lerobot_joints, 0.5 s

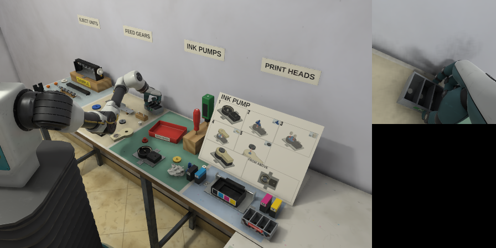R joints 48 4 57 -23 -76 46, 655 -346 39, 0 0 -100, 68 -74 0, 31, tips 13 15 124, 18 79 126, 6 43 70, -10 40 62, -21 40 56. Torso joints 343. Base. Camera -656 -636 803, 83 7 -55, 8 -100 -2
{"j1.pos": 47.9, "j2.pos": 4.3, "j3.pos": 56.6, "j4.pos": -23.3, "j5.pos": -75.7, "j6.pos": 45.5, "grip.pos": 32, "thumb_x.pos": 12.7, "thumb_y.pos": 15.5, "thumb_z.pos": 124.4, "index_x.pos": 17.6, "index_y.pos": 79.1, "index_z.pos": 125.7, "middle_x.pos": 6.2, "middle_y.pos": 43.4, "middle_z.pos": 69.5, "ring_x.pos": -9.7, "ring_y.pos": 40.1, "ring_z.pos": 61.6, "little_x.pos": -21.1, "little_y.pos": 39.5, "little_z.pos": 55.7, "t1.pos": 343.1, "forward.pos": 0.0, "left.pos": 0.0, "turn_left.pos": 0.0}

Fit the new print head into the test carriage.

{"j1.pos": 50.0, "j2.pos": 5.9, "j3.pos": 71.9, "j4.pos": -16.7, "j5.pos": -88.6, "j6.pos": 31.3, "grip.pos": 16, "thumb_x.pos": 19.9, "thumb_y.pos": 60.4, "thumb_z.pos": 108.5, "index_x.pos": 21.4, "index_y.pos": 33.7, "index_z.pos": 107.8, "middle_x.pos": 6.3, "middle_y.pos": 43.4, "middle_z.pos": 65.1, "ring_x.pos": -9.6, "ring_y.pos": 40.5, "ring_z.pos": 57.4, "little_x.pos": -20.7, "little_y.pos": 40.9, "little_z.pos": 52.7, "t1.pos": 343.1, "forward.pos": 0.0, "left.pos": 0.0, "turn_left.pos": 0.0}
